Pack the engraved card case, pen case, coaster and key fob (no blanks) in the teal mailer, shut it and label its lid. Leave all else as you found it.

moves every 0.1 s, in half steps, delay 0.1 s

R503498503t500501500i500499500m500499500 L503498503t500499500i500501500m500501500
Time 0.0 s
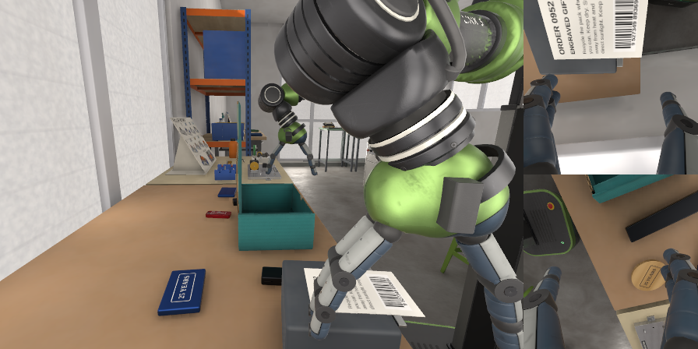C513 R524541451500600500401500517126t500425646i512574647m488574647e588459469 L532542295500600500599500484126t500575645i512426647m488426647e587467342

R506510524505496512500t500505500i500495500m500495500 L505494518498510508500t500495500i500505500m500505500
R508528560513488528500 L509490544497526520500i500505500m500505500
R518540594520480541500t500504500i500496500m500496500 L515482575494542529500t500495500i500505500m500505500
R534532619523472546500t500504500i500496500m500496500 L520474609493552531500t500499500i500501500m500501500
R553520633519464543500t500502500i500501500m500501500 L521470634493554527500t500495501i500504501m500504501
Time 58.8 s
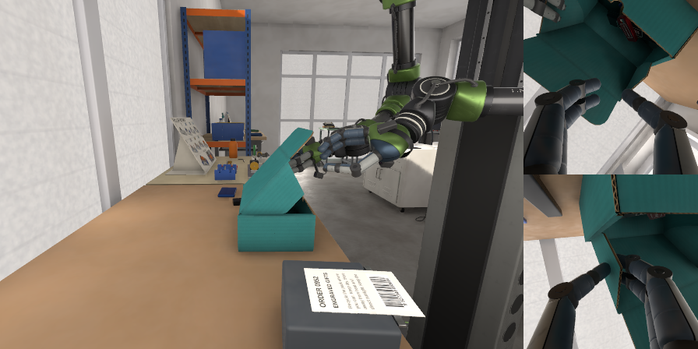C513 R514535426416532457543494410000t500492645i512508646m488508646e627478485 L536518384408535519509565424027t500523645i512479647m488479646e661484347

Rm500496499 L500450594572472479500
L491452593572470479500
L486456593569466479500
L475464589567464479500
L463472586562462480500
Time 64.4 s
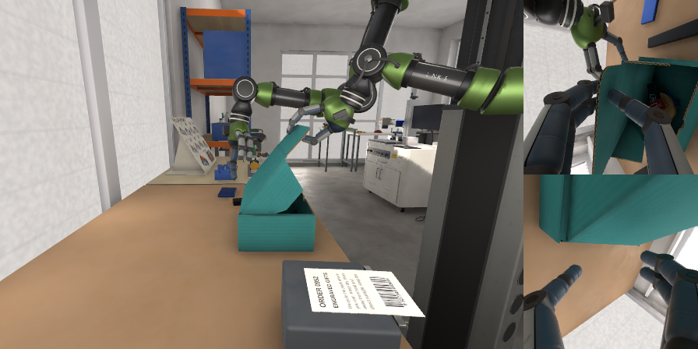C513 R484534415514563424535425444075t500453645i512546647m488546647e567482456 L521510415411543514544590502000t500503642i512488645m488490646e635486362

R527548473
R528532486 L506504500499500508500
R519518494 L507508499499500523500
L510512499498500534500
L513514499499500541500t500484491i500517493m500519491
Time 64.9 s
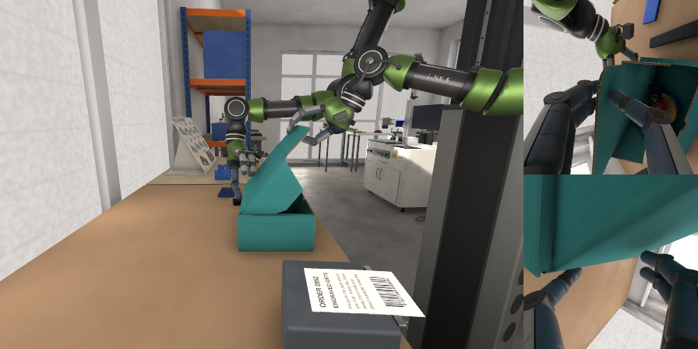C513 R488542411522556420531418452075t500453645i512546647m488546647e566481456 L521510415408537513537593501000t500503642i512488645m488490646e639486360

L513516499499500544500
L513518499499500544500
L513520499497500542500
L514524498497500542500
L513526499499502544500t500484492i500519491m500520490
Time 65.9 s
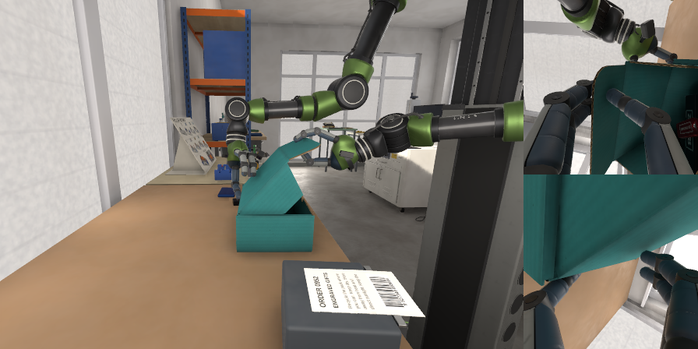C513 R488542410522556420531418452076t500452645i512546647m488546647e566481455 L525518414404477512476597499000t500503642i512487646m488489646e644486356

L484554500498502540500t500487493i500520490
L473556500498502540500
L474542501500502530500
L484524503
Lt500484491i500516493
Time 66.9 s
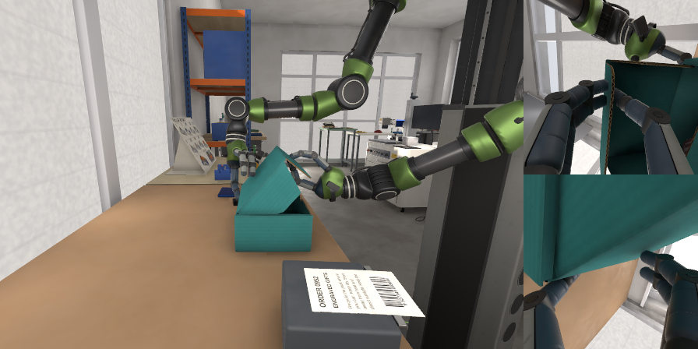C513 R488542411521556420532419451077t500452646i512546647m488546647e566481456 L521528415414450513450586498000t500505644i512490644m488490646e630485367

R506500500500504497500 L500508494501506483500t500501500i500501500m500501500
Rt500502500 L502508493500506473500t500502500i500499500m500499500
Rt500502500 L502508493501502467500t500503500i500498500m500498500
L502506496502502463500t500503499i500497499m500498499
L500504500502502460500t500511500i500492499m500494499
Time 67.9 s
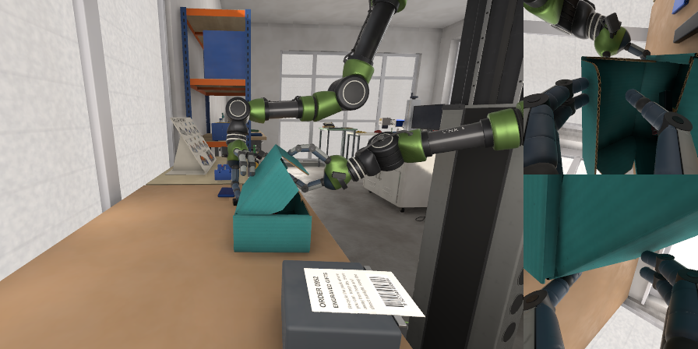C513 R488542411519556420531419451075t500454645i512546647m488546647e567482456 L521532413401495515495600499052t500529645i512460645m488462645e642487358

R511502498501500513500 L511514504502502451500i500508501m500501500
R514504498500498516500t500499500 L511514504502502451500i500512501m500505501
R516504500500498518500 L513516502503502449500i500511500m500508501
R517504498500498521500 L514516504503502449500i500510500m500509501
R518504500500498524500 L514516504502502451500i500506500m500510501
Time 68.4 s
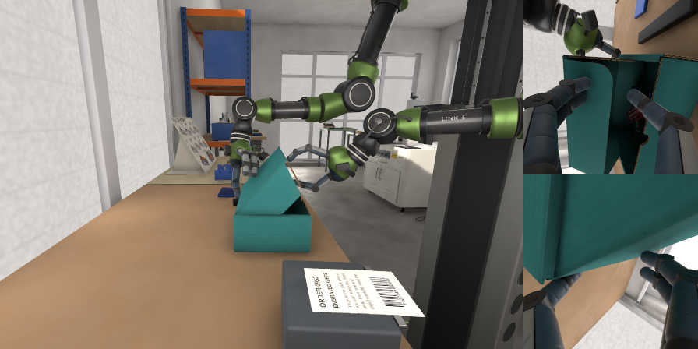C513 R489542411513558419539422451075t500454645i512546647m488546647e573484456 L524536413405529515529596500047t500530645i512470646m488462646e642487358

R518504500501498528500 L517522504501502456500i500501500m500510501
R518504500499500533500t500499501 L520532504501502465500i500499500m500508501
R520506498501500537500 L520542501500500476500i500498500m500505501
R521508500499500541500 L518546500501500486500
R521508500500498543500 L518548500500500494500m500499501
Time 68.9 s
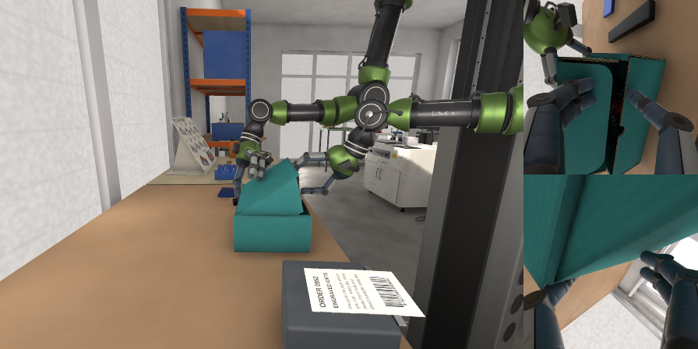C513 R491543411499559419556433451076t500453646i512546647m488546647e586486457 L528543414414549516550587501040t500530645i512471647m488475646e639487360

R521508500499498541500i500501500 L521546500500500500500m500497502
R516508500501498534500 L524532500m500495502
R513508499500500527500 L530514500m500494502
R510508499500500524500 L544498501m500493501
R510508499500500527500 L555488502m500493500
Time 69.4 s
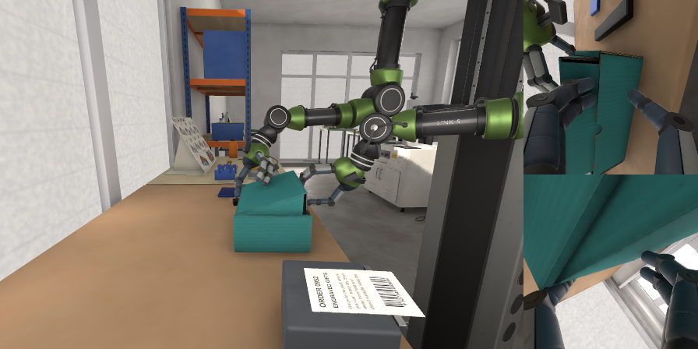C513 R493544411486557419570448451077t500453646i512547646m488546647e597487459 L533549414414549516550587501042t500530645i512471647m488471648e642487358

R507508499500500530500 L565482501m500499499
R509510498499500533500i500499500 L561476500
R507512499499500533500i500498500 L543480500
R507512499501500531500 Lm500501500
R503510500501500526500
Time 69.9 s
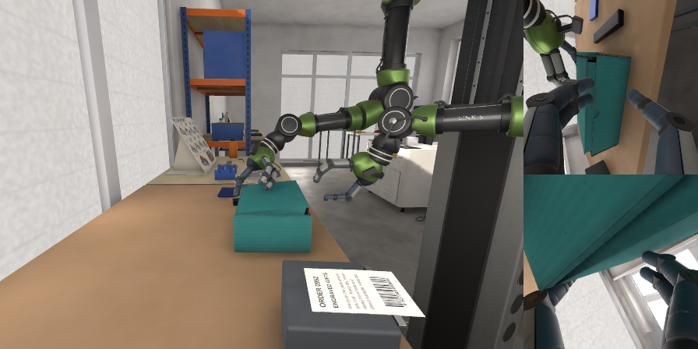C513 R493545411474552418580464452077t500453646i512548646m488546647e603486460 L543545414414549516550587501043t500530645i512471647m488470647e648486352

R503508500502500517500i500497501 L503500500
hold
Ri500496501
Ri500495501
hold
Ri500494501
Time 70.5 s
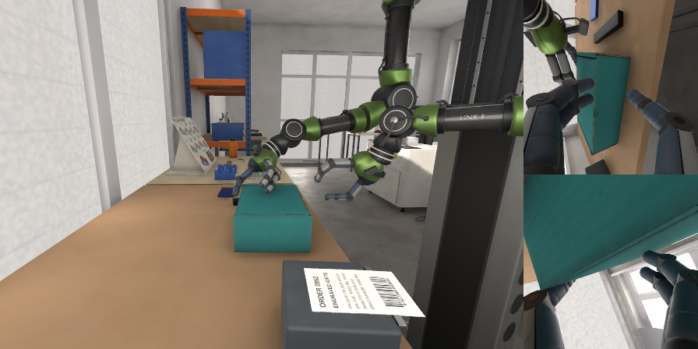C513 R493546411471550419582469452077t500453646i512548647m488546647e605486460 L544545414414549516550587501043t500530645i512471647m488470647e649486352

Ri500494500
R499494498t500504500m500495500 L501500477t500495500i500505500m500505500
R493470498i500495500 L502502429
R487446498503498500500m500495500 L503504385497500500500i500505500m500505500
R489426499508496493500t500504500i500495500m500495500 L505504357t500495500i500505500m500505500
R493430501514492482500t500504500i500495500m500495500 L507504350t500496500i500505500m500505500
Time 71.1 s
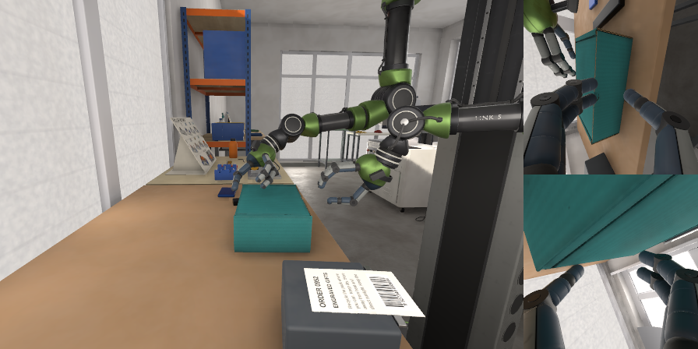C513 R491539411472552419582469452068t500457646i512543647m488541647e605486460 L543546399415550516550586500032t500525645i512476646m488476647e656485350

R499448508522488473500t500504500i500495500m500495500 L508504349t500499500i500501500m500501500
R508466515528486465500t500505500i500495500m500495500 L508502349t500494499i500505499m500505499
R517478525535486458500t500505500i500495500m500495500 L509502350t500498500i500502500m500502500
R518482527532488461500t500505500i500495500m500495500 L509502350497496503500t500493498i500505498m500506498
R514488519523492475500t500505500i500495500m500495500 L512502351497496505500t500501500i500500501m500501500
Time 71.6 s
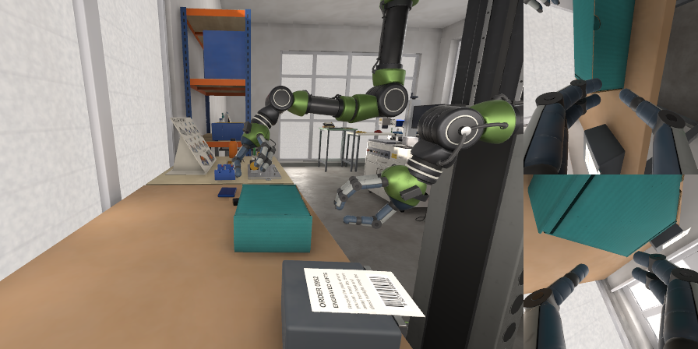C513 R493532414494571430578459452054t500463646i512535647m488534647e596487459 L545547367415550516550586500022t500519645i512481646m488481646e667483358

Rt500506500i500495500m500495500 L517502349497496505500t500501501
Rt500506500i500495500m500495500 L519500350495496507500
Rt500506500i500495500m500495500 L522498350495494510500
R501498502t500506500i500494500m500495500 L525498350495492512500
Rt500506500i500494500m500495500 L529498352493488517500
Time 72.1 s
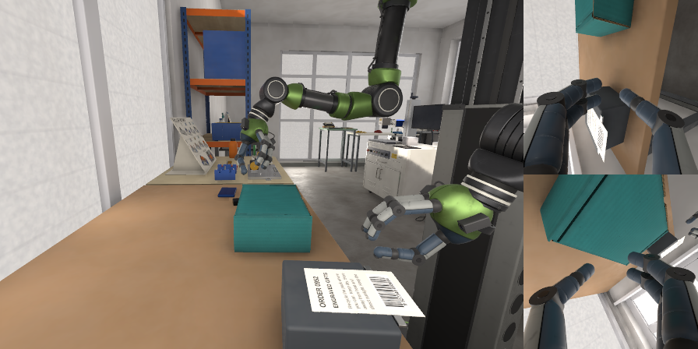C513 R494531415499574433576457451039t500472646i512528647m488527647e593486458 L548547335411545513545589499023t500520646i512480647m488481646e662484369

Rt500506500i500494500m500495500 L532496355492486521500
Rt500506500i500494500m500495500 L530496380492486521500
Rt500506500i500494500m500495500 L520494423
Rt500506500i500494500m500495500
Rt500506500i500494500m500495500 L505498490
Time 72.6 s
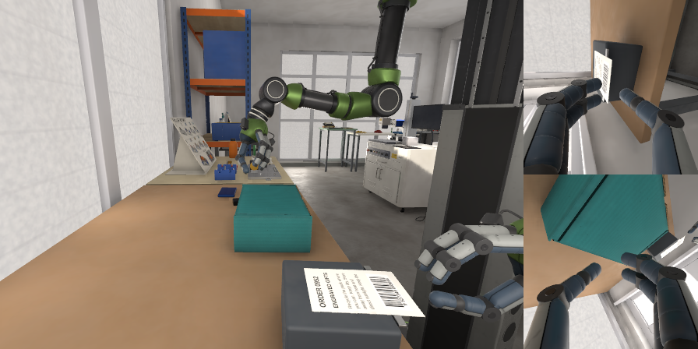C513 R494531415499574433576457451022t500481646i512520647m488520647e593486458 L553546313406534505534594498023t500520646i512480647m488481646e655485372

Rt500506500i500494500m500495500
Rt500506500i500494500m500495500 L503500500500498500500
Rt500506500i500494500m500495500
Rt500506500i500494500m500495500
Rt500506500i500494500m500494500
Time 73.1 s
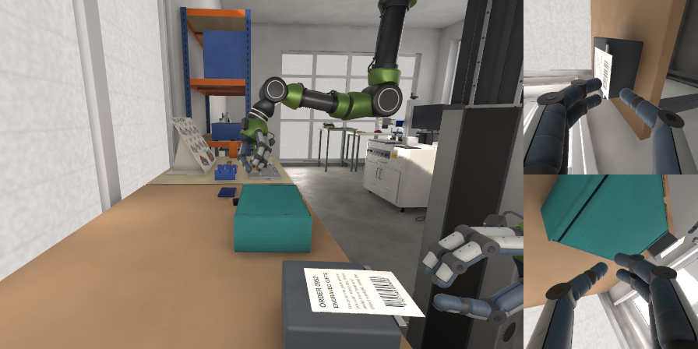C513 R494531415499574433576457451006t500489646i512511647m488513647e593486458 L553546313406534504534594499023t500520646i512480647m488481646e655485372

Rt500506500i500494500m500494500
Ri500494500m500494500
R501500502t500502499i500498499m500499499
Rt500505497i500495498m500496498
Rt500508495i500493496m500493497
Rt500522487i500482491m500482492
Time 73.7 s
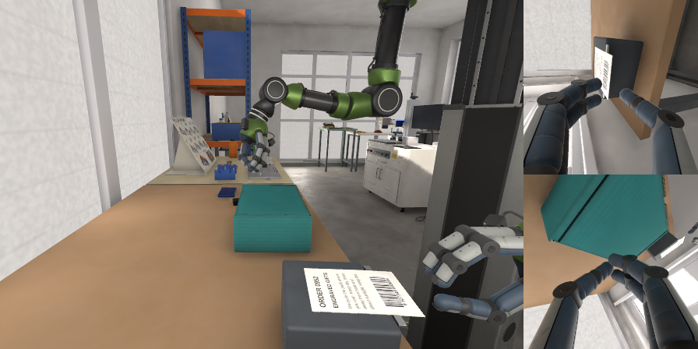C513 R494531415499574433576457451000t500496645i512505646m488506646e593486458 L553546313406534504534594499023t500520646i512480647m488481646e655485372

Rt500517490i500485493m500486494 L498500501
Rt500510495i500491496m500492497 L483502505
Rt500502499i500497499m500498499 L466504506500502500500
Rt500498500i500500501m500501500 L456506507
Rt500499500i500501500m500501500 L456508504
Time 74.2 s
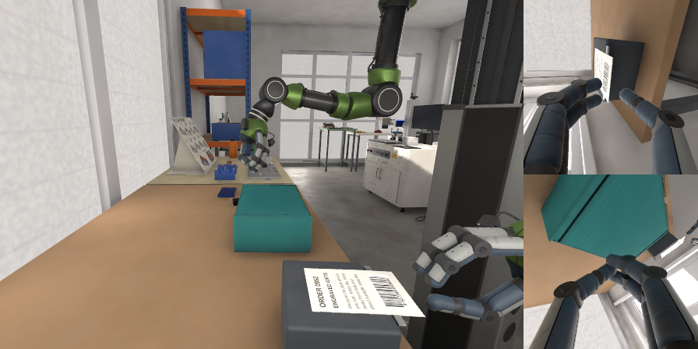C513 R494531415499574433576457451000t500498644i512503646m488504646e593486458 L549546314406534504534594498023t500520646i512480647m488481646e653485369

Ri500500499 L461510505
Ri500499499 L469508504
L480506504
hold
hold
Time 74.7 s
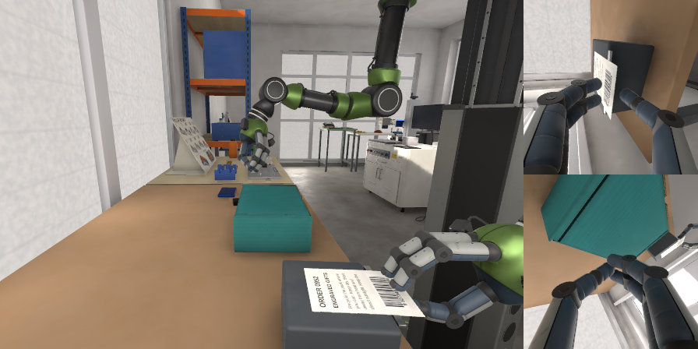C513 R494531415499574433576457451000t500496644i512504646m488505646e593486458 L542548315406534505534594498023t500520646i512480647m488481646e651486365

hold
Lt500496500i500504500m500503501
Lt500494500i500506500m500504501
Li500506500m500505500
Lt500494500i500506500m500506500
Lt500494500i500506500m500506500
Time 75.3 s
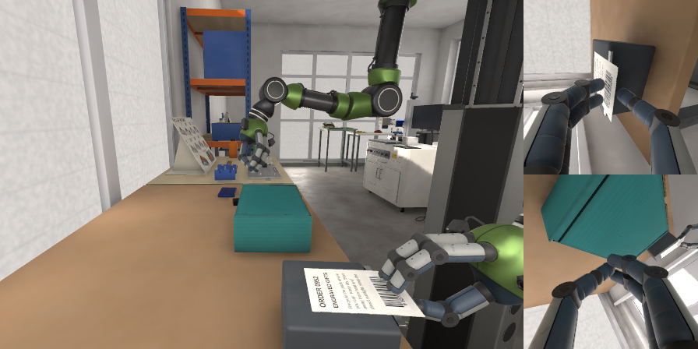C513 R494531415499574433576457451000t500496644i512504646m488505646e593486458 L542548315406534505534594498013t500515646i512486647m488485647e651486365

Rm500499500 Lt500494500i500506500m500506500
Lt500494500i500506500m500506500
Lt500495500i500506500m500506500
Lt500498499i500503499m500502499
L502494499t500494497i500505497m500505497
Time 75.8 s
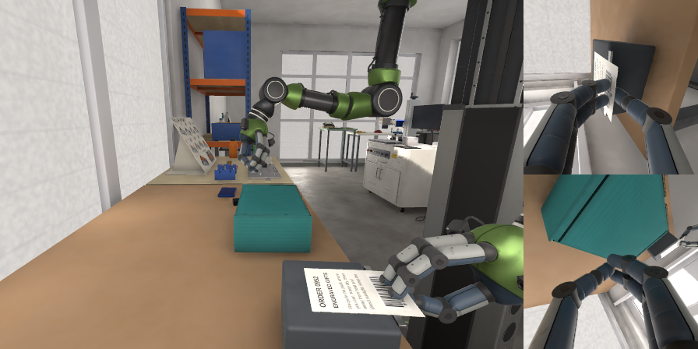C513 R494531415499574433576457451000t500496644i512504646m488505646e593486458 L542548315406534505534594498000t500508646i512492648m488492648e651486365

L502486499t500490494i500508495m500507495
L500476500i500509495m500508496
L500466500t500490495i500509496m500508497
L500454500t500491496
L501444501
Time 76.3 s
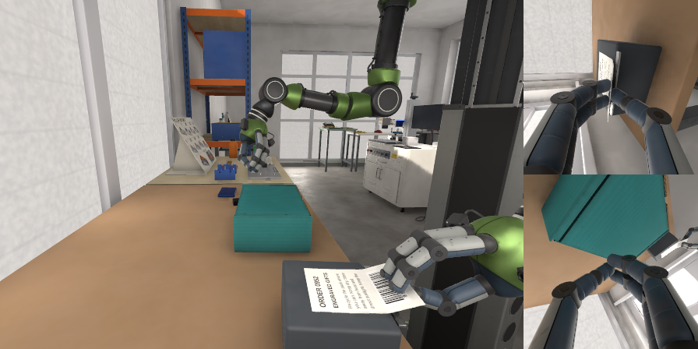C513 R494531415499574433576457451000t500496644i512504646m488505646e593486458 L541544315406535505534594498000t500506644i512493646m488493646e651486366

L501430502t500492497
L501424502
L500440500
L500466500
hold
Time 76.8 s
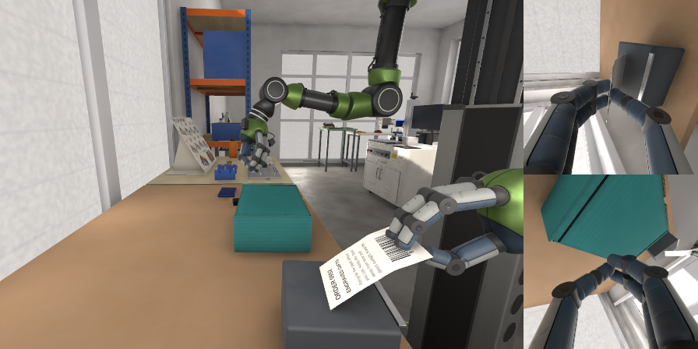C513 R494531415499574433576457452000t500496644i512504646m488505646e593486458 L541531315406535505535594498000t500506644i512493646m488493646e653485367

hold
hold
hold
hold
L503498503
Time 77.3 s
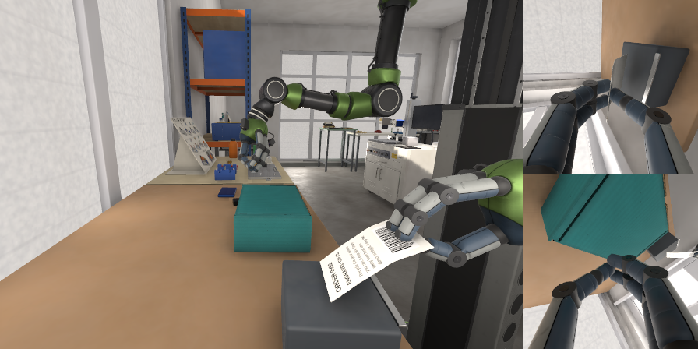C513 R494531415499574433576457451000t500496644i512504646m488505646e593486458 L541530314406534505534594498000t500506644i512493646m488493646e653485367

hold
hold
hold
L491484529m500509496
L479472561
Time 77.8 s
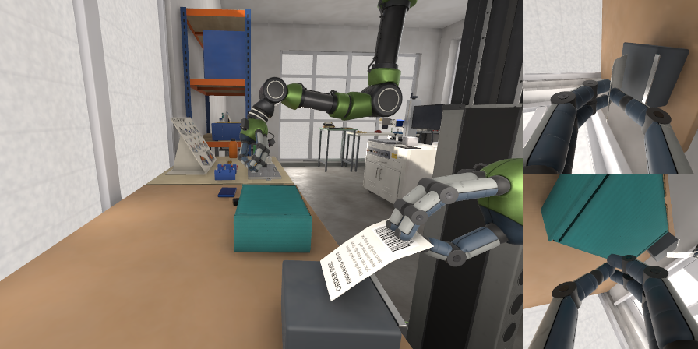C513 R494531415499574433576457451000t500496644i512504646m488505646e593486458 L541530316406534505534594498000t500506644i512493646m488493646e654485367

L469472594500498500500
L462482614
L460490624500498500500
L458494628500498500500
L458494628
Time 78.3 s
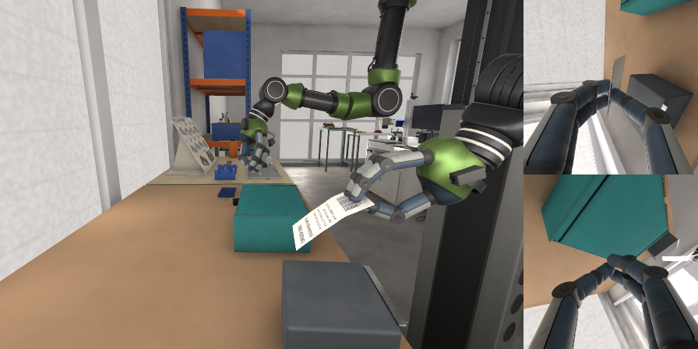C513 R494531415499574433576457451000t500496644i512504646m488505646e593486458 L532526338406535503535594499000t500506644i512493646m488493646e660485364

L456496629502498499500
L456496629
L456496629502498499500
L458494628
L458494628502498499500
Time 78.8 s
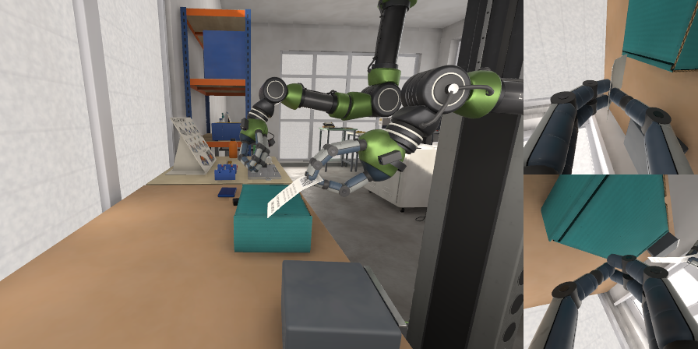C513 R494531415499574433576457451000t500496644i512504646m488505646e593486458 L523526365407536501536593500000t500506645i512493646m488493646e655486357

L458494628500498497500
L458496628
L458500622
L463506610502500499500
R503498500 L478524578
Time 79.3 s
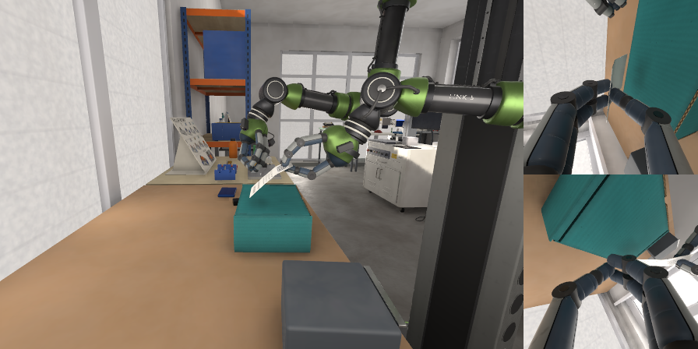C513 R494531415499574433576457451000t500496644i512504646m488505646e593486458 L514526391407537499537593500000t500506645i512493646m488493646e639487359

R505500496 L493542543500500500500
R506506473 L510552518500500500500
R506514447500498500500t500502500i500498500 L520550504
R506520428 L526546499
R505524421500498500500 L526542499
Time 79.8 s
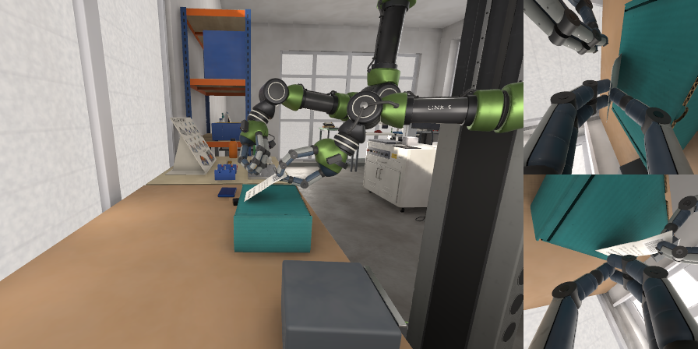C513 R494533409500574433577457452000t500496644i512504646m488505646e592486458 L515535397407537499537593500000t500506644i512493646m488493646e637486360

R506526425500498500500i500498499 L518530500
R505528437t500501499i500499499
R505532458500498500500
R504532478
R505528493
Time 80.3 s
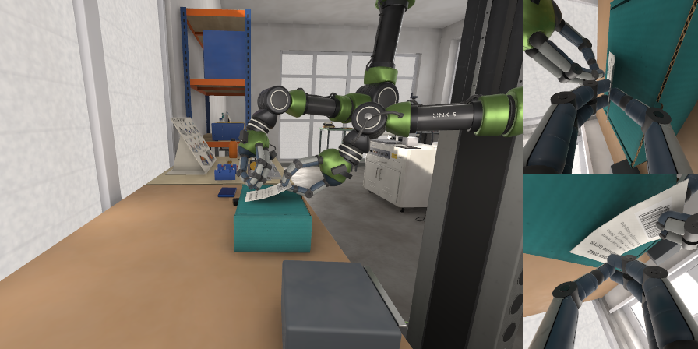C513 R495539397501575433577457453000t500496644i512504646m488505646e589486456 L517539397407537499537593500000t500506645i512493646m488493646e638486360

R504522499
R500512500
R494506500
R492504499t500501500
R492504499
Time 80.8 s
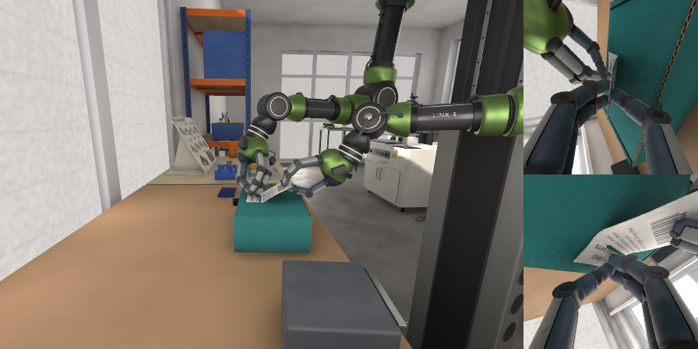C513 R494542397501574433577457453000t500497644i512506646m488505646e588486455 L517539397407537499537593500000t500506645i512493646m488493646e638486360

Ri500496499
Rt500501500
hold
hold
L502496499501500489500t500496499i500504499m500505498
R502502499 L502494499500500476500t500501500i500501500m500501500
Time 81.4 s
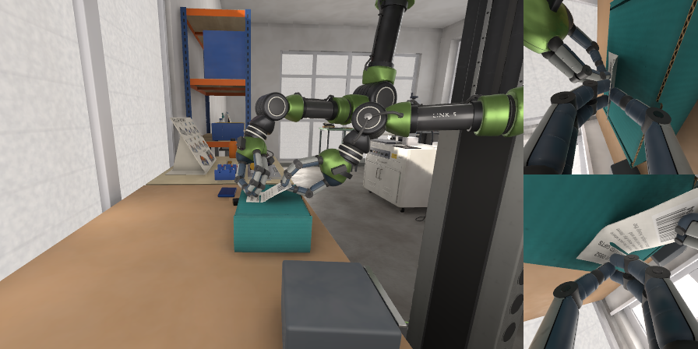C513 R494543397501574433577457453000t500497645i512507647m488505646e587486455 L517539397407537499537593500000t500506645i512493646m488493646e638486360

L502492499501500465500t500502500i500498500m500498500
L500492500501500459500t500503500i500497500m500497500
L498492501501500456500t500503500i500495500m500495500
L497492503500500455500t500507500i500494500m500494500
L496494501500500455500t500508500i500495500m500495500
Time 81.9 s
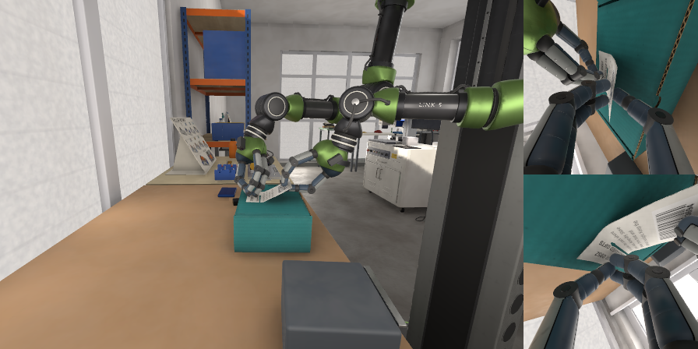C513 R493543397501574433577457453000t500497645i512507647m488505646e587486455 L517539397418558499558582501002t500510645i512491647m488490647e631486363

L497496500500500455500t500507500
L500498500501500456500t500505500i500498500
L502500499501500456500m500499500
L503500500501500462500
L506500500500500470500
